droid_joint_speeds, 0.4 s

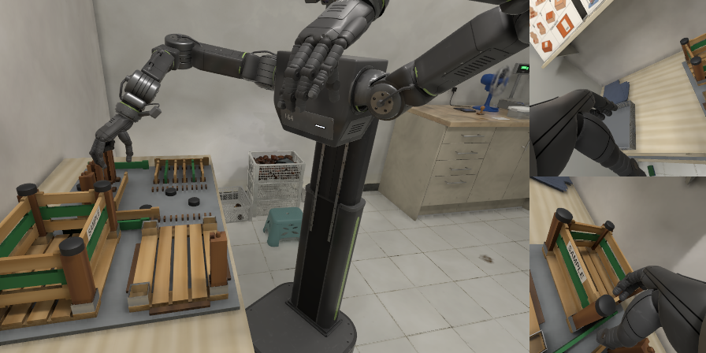R joints 107 55 -117 105 63 -52 62, 576 -247 250, 0 0 -100, 100 0 0, 50, tips 13 8 104, 20 70 105, 6 70 105, -9 34 55, -18 33 50. L joints -13 127 33 108 107 -62 39, 491 288 500, 0 0 -100, -100 0 0, 81, tips 13 10 103, 18 -89 104, 3 -90 105, -11 -90 102, -24 -88 86. Torso joints 837. Base. Camera 813 531 570, -64 -64 -42, -72 69 7

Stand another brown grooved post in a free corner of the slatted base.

[-0.09, 0.10, -0.11, -0.45, -0.03, 0.01, 0.22, 0.38, 0.000, 0.000, 0.000, 0.000, 0.000, 0.000, 0.000, 0.000, 0.000, 0.000, 0.000, 0.000, 0.000, 0.000, 0.000, 0.00, 0.01, 0.01, -0.02, 0.02, -0.01, -0.01, 0.00, 0.000, 0.000, 0.000, 0.000, 0.000, 0.000, 0.000, 0.000, 0.000, 0.000, 0.000, 0.000, 0.000, 0.000, 0.000, -0.007, 0.000, 0.000, 0.000]
